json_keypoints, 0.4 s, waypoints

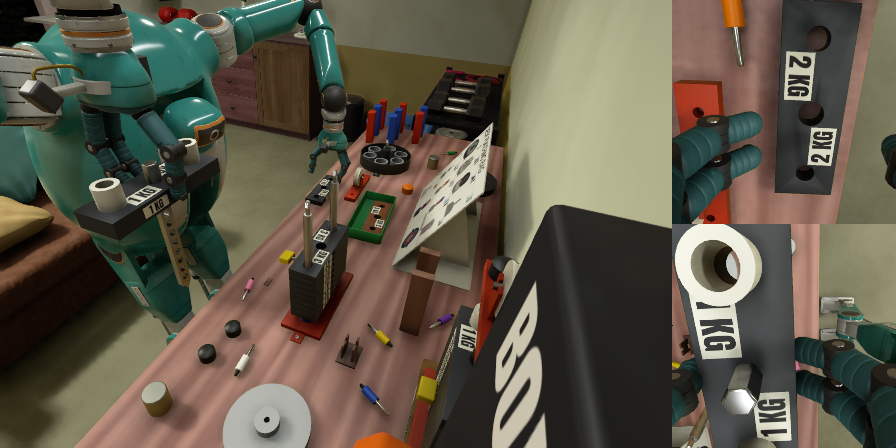R 319 -295 395, 0 -2 -100, -100 0 0, 50, tips 0 -55 145, 12 12 145, -12 12 145. L 306 373 72, 0 0 -100, -100 0 0, 74, tips 0 70 145, 12 -21 146, -12 -21 146. Base. Camera 675 -569 623, -28 75 -60, 93 37 4
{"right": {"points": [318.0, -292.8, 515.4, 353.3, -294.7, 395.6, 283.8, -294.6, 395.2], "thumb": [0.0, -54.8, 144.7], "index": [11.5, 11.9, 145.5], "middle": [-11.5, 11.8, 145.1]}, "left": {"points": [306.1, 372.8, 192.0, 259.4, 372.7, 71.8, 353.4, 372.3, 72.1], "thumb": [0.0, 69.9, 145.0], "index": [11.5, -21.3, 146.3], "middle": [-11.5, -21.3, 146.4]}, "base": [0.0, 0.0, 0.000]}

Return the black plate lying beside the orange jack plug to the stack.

{"right": {"points": [316.0, -292.3, 520.5, 345.3, -294.3, 400.9, 290.5, -294.2, 400.1], "thumb": [0.0, -21.6, 142.2], "index": [11.5, -10.4, 133.6], "middle": [-11.5, -10.4, 133.2]}, "left": {"points": [304.9, 373.0, 179.9, 258.5, 372.9, 59.7, 352.5, 372.6, 60.1], "thumb": [0.0, 69.6, 145.1], "index": [11.5, -21.2, 146.3], "middle": [-11.5, -21.6, 146.5]}, "base": [-0.1, 0.1, 0.000]}
